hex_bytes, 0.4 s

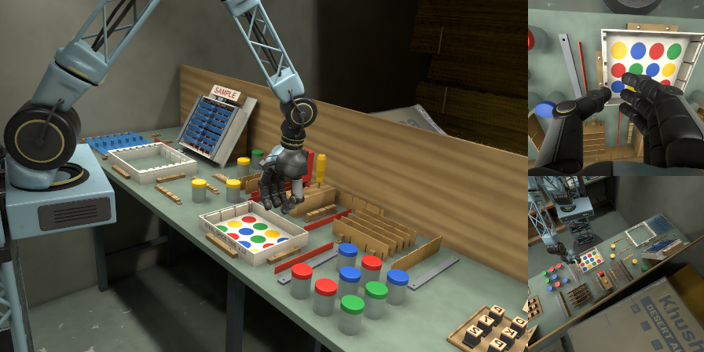R 79 516 1108, -8 99 8, -62 -11 77, 14, tips 0 -20 176, 30 18 178, 0 18 178, -30 18 178. Base. Camera 672, 2 37 93, 100 -6 0

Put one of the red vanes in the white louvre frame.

7F26AF85D7E17FC7E7E77800800800800800800800800800800800800800800800
